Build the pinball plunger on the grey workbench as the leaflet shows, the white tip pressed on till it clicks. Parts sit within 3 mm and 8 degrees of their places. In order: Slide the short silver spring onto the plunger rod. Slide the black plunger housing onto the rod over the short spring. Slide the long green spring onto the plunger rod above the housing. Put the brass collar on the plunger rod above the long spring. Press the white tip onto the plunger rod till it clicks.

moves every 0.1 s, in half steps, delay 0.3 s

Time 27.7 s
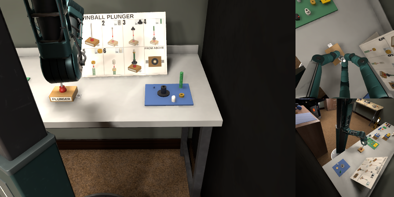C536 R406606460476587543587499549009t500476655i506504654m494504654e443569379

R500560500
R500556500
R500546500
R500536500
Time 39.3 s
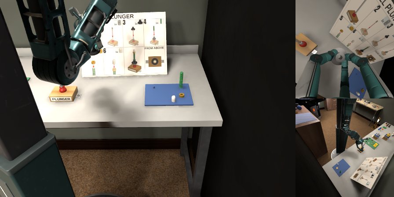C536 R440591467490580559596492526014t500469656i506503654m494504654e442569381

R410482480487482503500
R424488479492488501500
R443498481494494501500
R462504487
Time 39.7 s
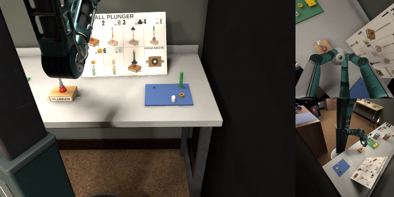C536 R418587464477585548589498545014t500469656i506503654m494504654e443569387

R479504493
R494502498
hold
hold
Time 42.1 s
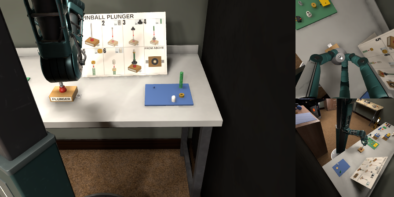C536 R407603460476587544587500549014t500469656i506503654m494504654e443569379

R500562500
R500550500
R500538500
R500520500
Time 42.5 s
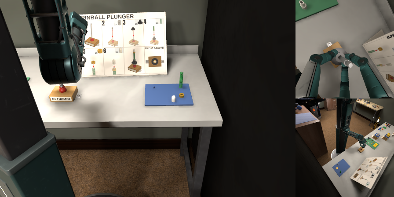C536 R407617460475587544587500549014t500469656i506503654m494504654e443569378

hold
hold
hold
Rt500495500
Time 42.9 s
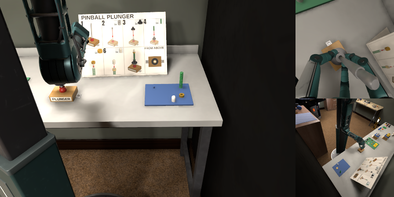C536 R407622460475586544587500549014t500469656i506503654m494504654e443569378

Rt500497499
hold
Rt500497499
Rt500497499
Rt500497499
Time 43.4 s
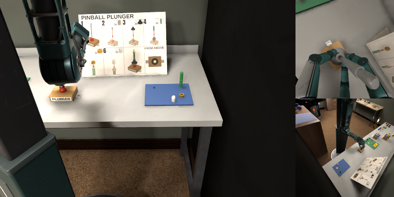C536 R407622460476586544587500549015t500466656i506503654m494504654e443569378

Rt500498498
Rt500500498
Rt500502498
hold
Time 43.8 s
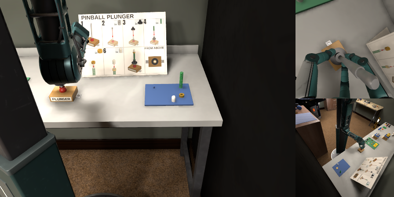C536 R407622460476586544587500549018t500463654i506503654m494504654e443569378

hold
hold
R504494495
R509486492
R512478482
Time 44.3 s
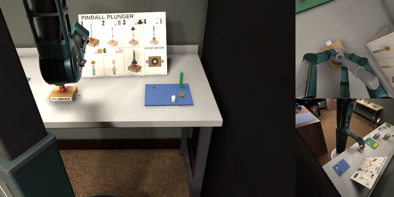C536 R407622460476586544587500549017t500464652i506503654m494504654e443569378

R519472471
R528464463
R539458468
R562468497497504497500
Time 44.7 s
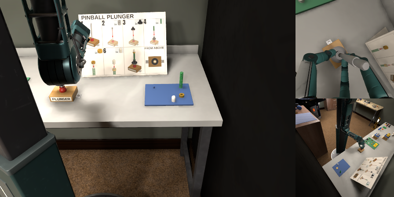C536 R408620458475586544587500549016t500465652i506503654m494504654e443568376

R584484530495510496500
R597494546494518495500
R602498543494524495500
R603498533494530492500
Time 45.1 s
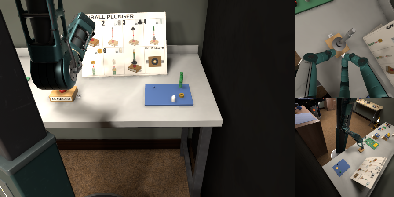C536 R419612454477587544588500547016t500465652i506503654m494504654e441568373

R600498523495534491500
R593498517495536491500
R586498512498538490500
R580500509499538489500
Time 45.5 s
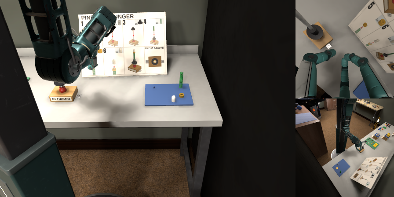C536 R441611462488590543595498530016t500465652i506503654m494504654e442569382

R576500508499536489500
R576500505501536493500
R581500502503536500500
R584502499503536503500
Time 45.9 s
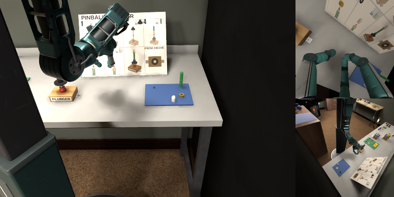C536 R460611464506591542600492504016t500465652i506503654m494504654e443569384

R582502501503538503500
R584502502506538499500
R584504502504536498500
R587504502504536498500
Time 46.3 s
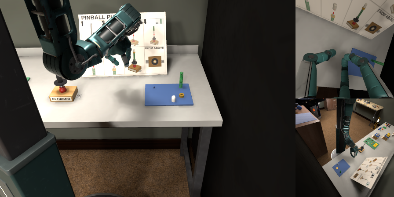C536 R477611465516590540597492478016t500465652i506503654m494504654e445569387

R592504501507536498500
R600506502508536499500
R605508501507534501500
R606508504507528501500
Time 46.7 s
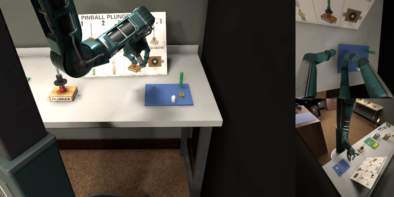C536 R493612465526589538589493455016t500465652i506503654m494504654e448568389

R603510504507522501500
R591514505506516502500
R577516504503510503500
R556518502502506501500
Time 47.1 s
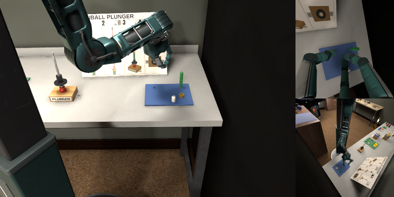C536 R518614466534587535575498433016t500465652i506503654m494504654e460566396

R536518501
R516512500
R504504501
hold
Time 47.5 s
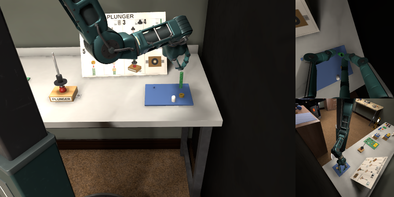C536 R533618467535587535570500428016t500465652i506503654m494504654e469563400

hold
R499520502
R499542502
R500556500
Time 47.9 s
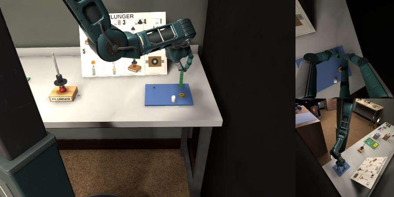C536 R534619467536587535570500428016t500465652i506503654m494504654e470563400

R498560499
R498554499
R499540502
R499520502
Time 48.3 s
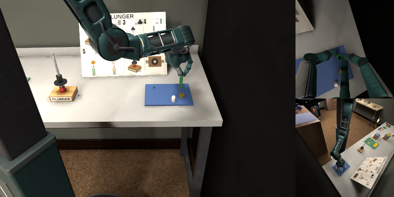C536 R534628467536587535570500428016t500465652i506503654m494504654e471562401

R497508503
hold
hold
hold
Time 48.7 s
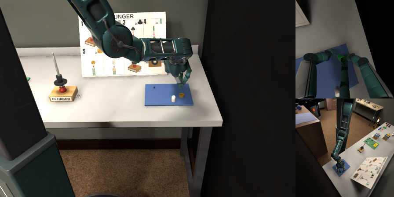C536 R534635467536587535570500428016t500465652i506503654m494504654e473561402

Rt500502502
Rt500503501
Rt500503501
Rt500503501
Rt500503501
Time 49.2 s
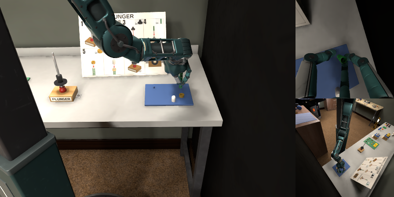C536 R534635467536587535570500428015t500466654i506503654m494504654e473561402

Rt500503501
Rt500504501
Rt500504501
Rt500504500
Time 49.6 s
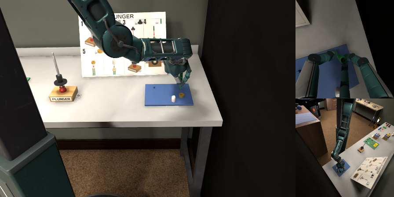C536 R534635467536587535570500428013t500470655i506503654m494504654e473561402

Rt500505500
Rt500506499
Rt500506499
Rt500506499
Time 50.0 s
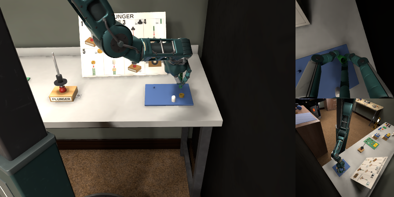C536 R534635467536587535570500428010t500474655i506503654m494504654e473561402

R500496500t500505500
R498478499
R498460499
R494446501501500496500
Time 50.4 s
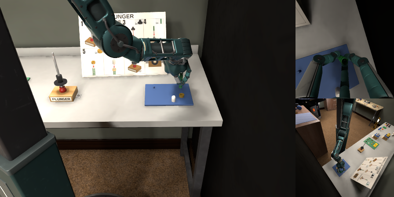C536 R534635467536587535570500428008t500477656i506503654m493504654e473561402

R487438503502498494500
R466432503509496489500
R445428504514492483500
R422434506515486479500
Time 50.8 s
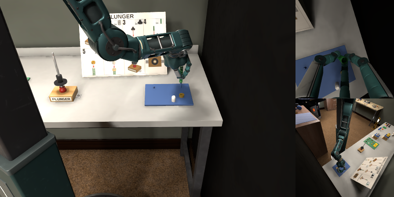C536 R532624468537586536570499429008t500478656i506503654m493504654e468563400

R411440507515482476500
R406448508515478479500
R403454508515474481500
R406460508515470481500
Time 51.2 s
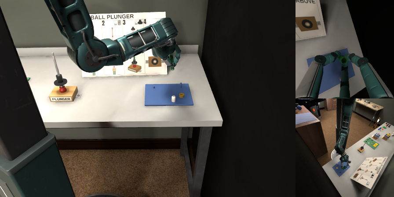C536 R518610469545575548576496435008t500478656i506503654m493504654e452568391

R408466507516468484500
R411470507510468488500
R410470509506466489500
R406472508502464491500
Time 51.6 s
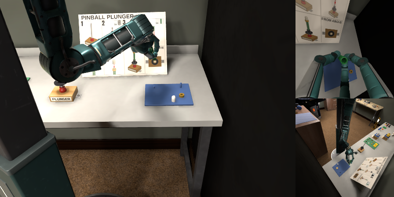C536 R498600471543563564587491451008t500478656i506503654m493504654e440569381

R401472507498464493500
R402474505495464493500
R404476504495464493500
R406478501495464496500
